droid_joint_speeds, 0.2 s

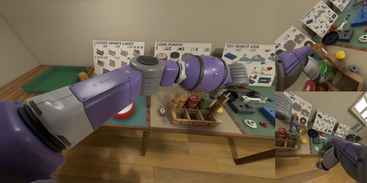R joints 148 84 -97 129 -106 82 -125, 449 -319 266, 0 0 -100, 98 -17 0, 22, tips 15 28 125, 23 65 125, 6 65 125, -10 40 66. L joints 115 -6 -92 55 54 -67 63, 646 -130 112, 0 3 -100, -99 10 0, 46, tips 14 -14 124, 24 -76 125, 5 -75 125, -10 -43 55. Torso joints 379. Base. Head 29 44. Camera 174 40 482, 63 35 -69, 49 -87 0

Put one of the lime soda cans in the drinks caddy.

[0.00, 0.00, 0.00, 0.00, 0.00, 0.00, 0.00, 0.78, 0.000, 0.000, 0.000, 0.000, 0.000, 0.000, 0.000, 0.000, 0.000, 0.000, 0.000, 0.000, -0.01, 0.00, 0.00, -0.01, 0.00, 0.01, 0.00, 0.68, -0.005, 0.046, 0.010, 0.003, -0.019, 0.006, 0.000, -0.028, 0.010, 0.000, 0.000, 0.000, 0.000, 0.000, 0.000, 0.00, 0.00, 0.00]
